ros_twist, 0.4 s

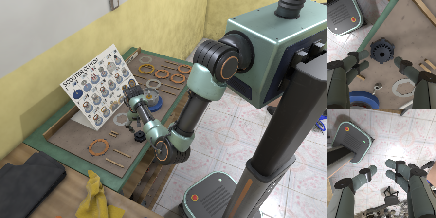R 286 -277 158, 1 0 -100, 64 -77 1, 16, tips 0 -17 146, 12 16 147, -12 16 147. L 374 359 74, -1 -1 -100, 43 90 -2, 48, tips 0 33 145, 12 -32 147, -12 -32 146. Base. Camera -291 648 940, 59 -38 -71, -55 -83 -1

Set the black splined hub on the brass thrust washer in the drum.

right_twist: {linear: {x: 0.000, y: 0.000, z: 0.000}, angular: {x: 0.00, y: 0.00, z: 0.00}}
right_gripper: {position: 0.016}
right_thumb: {thumb_x: 0.000, thumb_y: 0.000, thumb_z: 0.000}
right_index: {index_x: 0.000, index_y: 0.000, index_z: 0.000}
right_middle: {middle_x: 0.000, middle_y: 0.000, middle_z: 0.000}
left_twist: {linear: {x: -0.002, y: 0.001, z: -0.020}, angular: {x: 0.00, y: 0.00, z: -0.02}}
left_gripper: {position: 0.048}
left_thumb: {thumb_x: 0.000, thumb_y: 0.000, thumb_z: 0.000}
left_index: {index_x: 0.000, index_y: 0.000, index_z: 0.000}
left_middle: {middle_x: 0.000, middle_y: 0.000, middle_z: 0.000}
cmd_vel: {linear: {x: 0.000, y: 0.000}, angular: {z: 0.000}}
